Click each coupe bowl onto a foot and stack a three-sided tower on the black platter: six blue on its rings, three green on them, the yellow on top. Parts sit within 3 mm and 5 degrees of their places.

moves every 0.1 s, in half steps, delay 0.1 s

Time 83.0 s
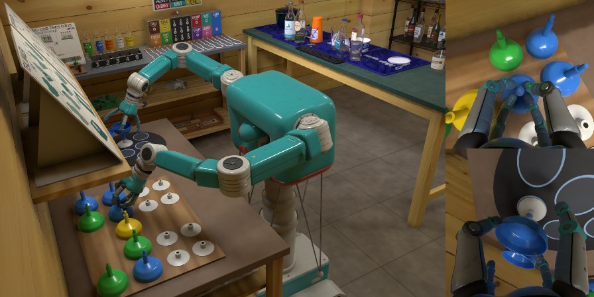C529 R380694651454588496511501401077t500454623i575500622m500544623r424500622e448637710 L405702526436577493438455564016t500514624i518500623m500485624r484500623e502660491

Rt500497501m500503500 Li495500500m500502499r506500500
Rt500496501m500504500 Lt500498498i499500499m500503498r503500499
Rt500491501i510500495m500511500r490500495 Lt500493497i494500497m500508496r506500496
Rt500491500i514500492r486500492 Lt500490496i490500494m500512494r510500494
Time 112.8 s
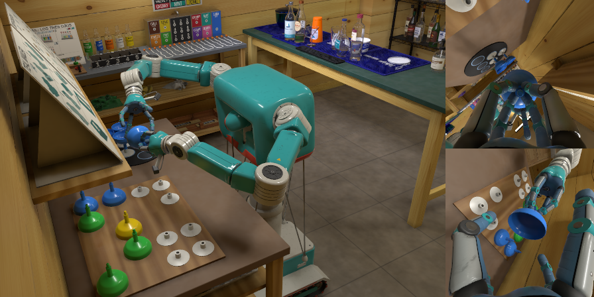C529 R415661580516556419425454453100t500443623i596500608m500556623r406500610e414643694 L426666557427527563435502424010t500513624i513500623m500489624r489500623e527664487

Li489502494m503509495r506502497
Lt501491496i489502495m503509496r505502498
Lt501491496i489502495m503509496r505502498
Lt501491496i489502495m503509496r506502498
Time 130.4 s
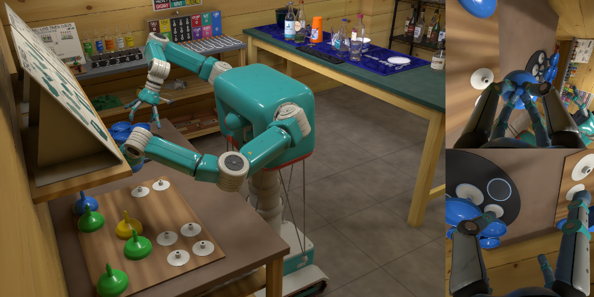C529 R411671615460588474447455428100t500443623i594500610m500557623r404500609e422621700 L411678553459563566415448497009t500513623i514500624m500491623r491500623e500664503

R508478425449506462500 L536472511556462481500i484502492m502512493r510502495
R508476423449496460500 L538472513553458482500i484502492m502512493r510502495
R508476423452486459500e484546497 L538470511549456481500i484502491m502512493r510502494
R508478425454482459500e483552489 L536472511546454480500i484502491m502512493r510502494
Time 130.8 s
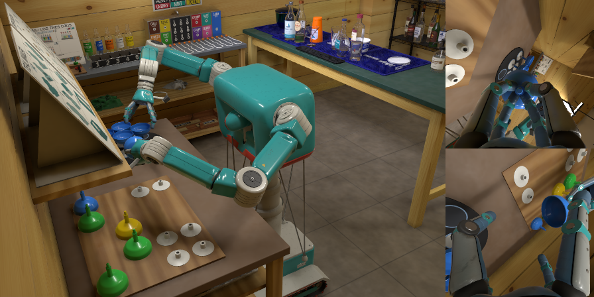C529 R413666594489578438430450449100t500443623i594500610m500557623r404500609e418631699 L420671555443538573418475449009t500513623i514500624m500491623r491500623e515674493

R507480433458480465500 L534474512541456483500i484502491m502512493r509502494
R506484443465482471500 L528476510533462487500i484502492m502511494r509502495
R504488459475488480500 L521482508524474490500i484502491m502511493r509502495
R502492478484492489500 L513488506514486494500i484502491m502511493r509502495
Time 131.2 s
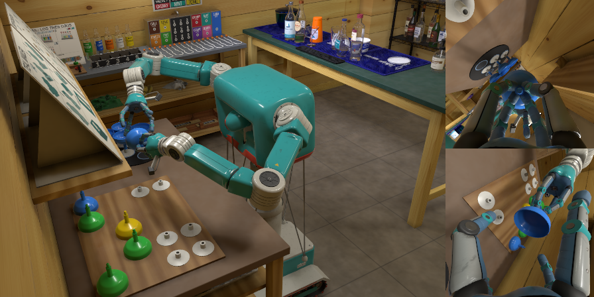C529 R414662582513560421425454453100t500443623i594500610m500557623r404500609e415641695 L425667557428528564433497426009t500513623i514500624m500491623r491500622e524670488

R503494490 L507492504507494498500i484502491m502511493r509502495
L504496501i484502491m502511494r509502495
Li484502491m502511494r509502495
Li484502491m503511494r509502495
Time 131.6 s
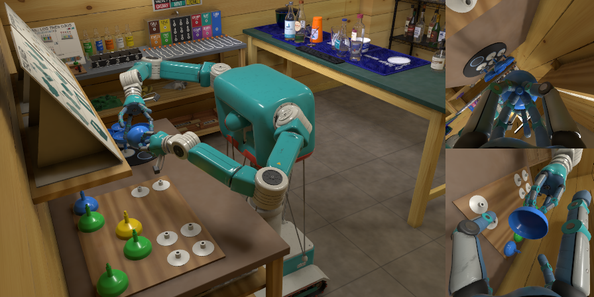C529 R414662579516556419425453453100t500443623i594500610m500557623r404500609e414645693 L426666557426526562436502423009t500513623i513500623m500490623r491500622e526669487

Lt501489494i484502491m503511494r509502495
Lt501489494i484502491m503511494r509503495
Li484502491m503511494r509503495
R502498492498500499500 Li484503491m503511494r509503495
R501502482498498499500 Li484503491m503511494r509503495
R503506470498498499500 Li484503491m503511494r508503495
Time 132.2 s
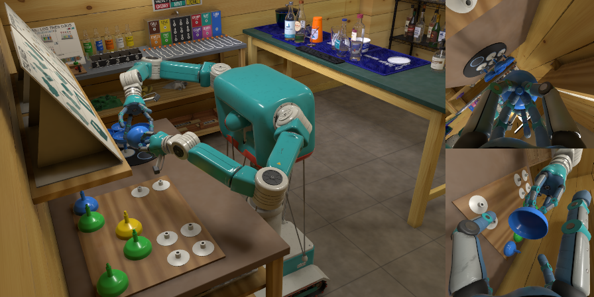C529 R414662579516556418425453453100t500443623i594500610m500557623r404500609e414645693 L426666557426527562436502423009t500513623i513500623m500490623r491500622e526669487

R505508462499498498500 Lt501489494i484503491m503511494r508503495
R509506461 Lt501489494i484503491m503510494r508503496
R514504469498500499500t500505500m500497500 Lt501489494i484503491m503510494r508503496
R512502481t500512500m500489500 Lt501489494i484503491m503510494r508503496
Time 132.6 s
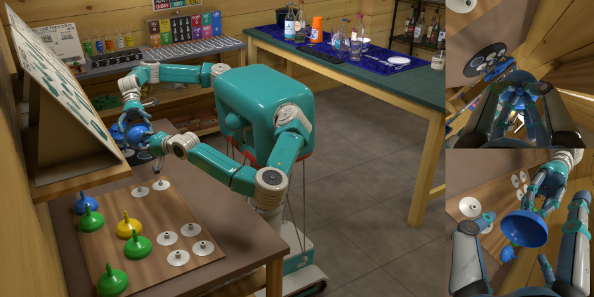C529 R415664571518555418425454452100t500443623i594500610m500557623r404500609e413647685 L426666557426527562436502423009t500513623i513500623m500490623r490500622e526669487

R507500490m500489500 Lt501489494i484503491m503510495r509503496
Rt500508500m500489500 Lt501489494i484503491m503510495r508503496
Rt500493500m500489500 Lt501489494i484503491m503510495r509503496
Rt500495500m500498500 Lt501489494i484503491m503510495r508503496
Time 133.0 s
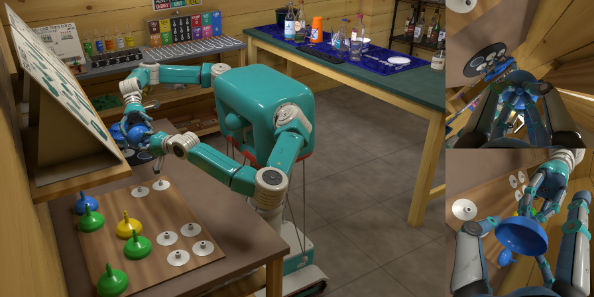C529 R416665568518554418425454453081t500453623i594500610m500547623r404500609e413647682 L426666557426527562436502423009t500513623i513500623m500490623r490500623e526669487

Rt500502500i500500499m500494499r501500501 Li484503491m503510495r508503496
Rt500508500i497500502m500489498r505500504 Li484503491m503510495r508503496
Rt500508500i495500504m500488498r507500505 Li484503491m503510495r508503496
Rt500511499i495500504m500484497 Li484503491m503510495r508503496
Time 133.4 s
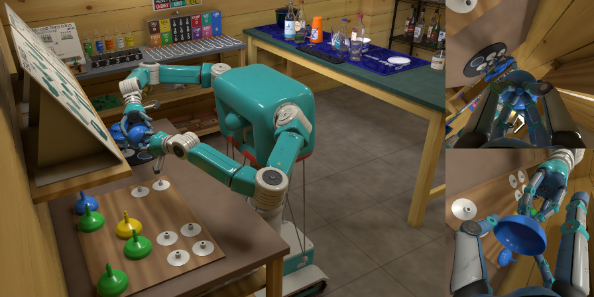C529 R416665568518554418425454453080t500450623i592500612m500543623r405500610e413647682 L426666557426527562436502423009t500513623i513500623m500490623r490500623e526669487

Rt500511499i497500502r505500504 Li484503491m503510495r508503496
Rt500511499i498500501r506500504 Li484503491m503510495r508503496
Li484503491m503510495r508503496
Ri497500502m500485498r506500504 Lt501492496i488502494m502508496r506502497
